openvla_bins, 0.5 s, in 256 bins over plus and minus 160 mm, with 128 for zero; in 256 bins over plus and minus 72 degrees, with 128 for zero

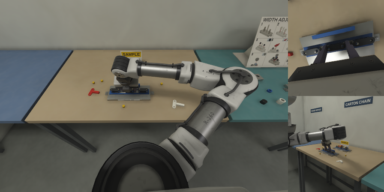R -82 -35 633, 0 33 95, 100 -1 0, 56. Camera 505, 0 -62 -78

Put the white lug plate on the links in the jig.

128 128 128 128 128 128 157
